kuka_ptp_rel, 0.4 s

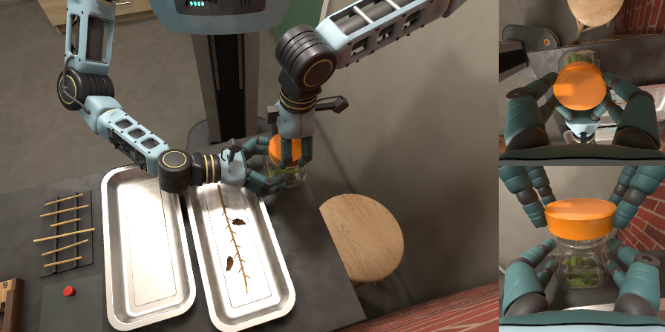R joints 36 22 -56 86 114 -52 11, 422 111 57, -15 97 -21, 99 15 0, 70, tips 19 -43 131, 19 43 131, -19 46 132, -19 -46 131. L joints 113 40 -112 113 -76 77 74, 422 126 119, 0 0 -100, 99 10 0, 60, tips 19 35 130, 19 -40 131, -19 -41 131, -19 35 131. Torso joints 613. Base. Camera 771 31 635, -52 2 -86, 5 100 0

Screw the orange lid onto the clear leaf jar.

R: PTP_REL {A1 -0.01, A2 0.02, A3 -0.01, A4 0.05, A5 -0.01, A6 0.02, A7 0.02}
R: GRIP(54.9)
L: PTP_REL {A1 -3.59, A2 1.07, A3 3.98, A4 0.27, A5 -1.80, A6 2.15, A7 -46.13}
L: GRIP(45.1)
